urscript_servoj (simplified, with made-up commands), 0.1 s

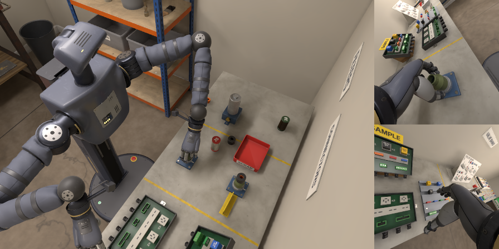R joints 67 89 -49 135 -114 99 -100, 402 -401 237, 0 0 -100, 77 -64 0, 96, tips 15 -12 123, 21 106 124, 4 106 125, -13 107 122, -28 104 102. L joints 110 43 -133 116 110 -23 -27, 438 98 66, 0 0 -100, -19 98 0, 49, tips 15 -15 125, 24 -79 126, 6 -79 126, -10 -40 66, -21 -39 60. Torso joints 731. Base. Camera 738 -434 1141, -29 51 -81, 87 50 0
right: servoj([1.1760, 1.5512, -0.8487, 2.3587, -1.9970, 1.7291, -1.7446])
right: rq_move(0)
right: set_thumb([0.015, -0.012, 0.123])
right: set_index([0.021, 0.106, 0.124])
right: set_middle([0.004, 0.106, 0.125])
right: set_ring([-0.013, 0.107, 0.122])
right: set_little([-0.028, 0.104, 0.102])
left: servoj([1.9199, 0.7445, -2.3198, 2.0192, 1.9274, -0.3930, -0.4709])
left: rq_move(124)
left: set_thumb([0.015, -0.015, 0.125])
left: set_index([0.024, -0.079, 0.126])
left: set_middle([0.006, -0.079, 0.126])
left: set_ring([-0.010, -0.040, 0.066])
left: set_little([-0.021, -0.039, 0.060])
set_torso([0.731])
set_base([0.000, 0.000, 0.0000])

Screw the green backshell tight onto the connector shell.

right: servoj([1.1760, 1.5528, -0.8488, 2.3587, -1.9966, 1.7275, -1.7450])
left: servoj([2.0154, 0.6827, -2.4495, 2.0609, 1.7898, -0.2627, -0.2059])
left: set_thumb([0.015, -0.014, 0.125])
left: set_little([-0.021, -0.040, 0.059])
